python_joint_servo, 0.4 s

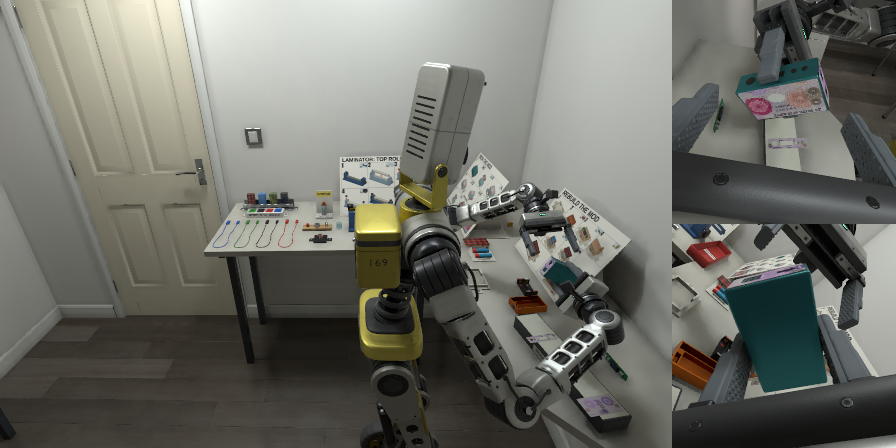R joints 27 23 -29 97 113 -60 50, 434 14 241, 0 100 0, 47 0 88, 54. L joints 37 37 -23 109 -78 76 -48, 429 76 283, 4 -91 -42, -100 0 -9, 104. Torso joints 469. Base. Camera -112 -899 868, -6 89 -45, 100 4 -4
right.servo_j([0.473, 0.403, -0.513, 1.691, 1.973, -1.054, 0.870])
right.gripper.move(0.054)
left.servo_j([0.647, 0.647, -0.400, 1.896, -1.369, 1.330, -0.838])
left.gripper.move(0.104)
torso.move(0.469)
base.move(0.000, 0.000, 0.000)

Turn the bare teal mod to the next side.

right.servo_j([0.479, 0.293, -0.527, 1.678, 1.850, -1.032, 0.445])
right.gripper.move(0.014)
left.servo_j([0.607, 0.703, -0.344, 1.868, -1.301, 1.366, -0.915])
left.gripper.move(0.108)
